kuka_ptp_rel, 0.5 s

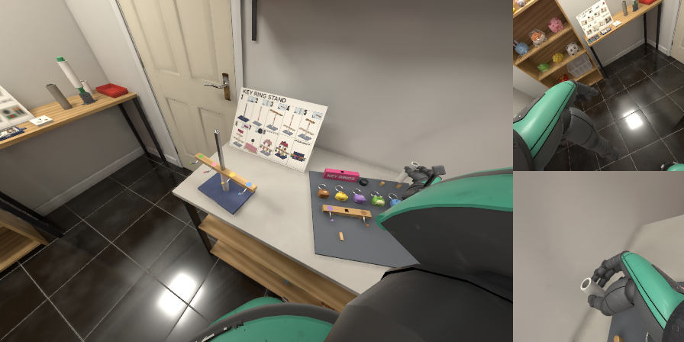R joints 59 98 -118 87 -17 -60 -123, 262 -792 924, 82 -51 -25, -53 -85 -2, 19, tips 15 28 125, 24 62 125, 6 62 125, -10 40 61, -21 40 55. L joints 81 133 -40 126 108 -82 41, 253 463 1276, 11 -17 -98, -82 -57 1, 96, tips 15 12 123, 21 -106 124, 4 -106 125, -13 -107 122, -28 -104 102. Torso joints 321. Base. Head -25 43. Camera 98 -35 1380, 63 -31 -71, -42 -91 2

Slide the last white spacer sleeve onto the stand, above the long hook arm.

R: PTP_REL {A1 3.86, A2 11.30, A3 7.04, A4 17.64, A5 -12.01, A6 11.46, A7 -2.89}
R: GRIP(3.9)
R: SET_thumb({thumb_x 0.3, thumb_y 0.9, thumb_z -0.5})
R: SET_ring({ring_x -0.3, ring_y 1.3, ring_z -2.9})
R: SET_little({little_x -1.0, little_y 0.6, little_z -2.5})
L: PTP_REL {A1 -0.03, A2 -0.02, A3 -0.02, A4 0.05, A5 -0.04, A6 0.04, A7 0.06}
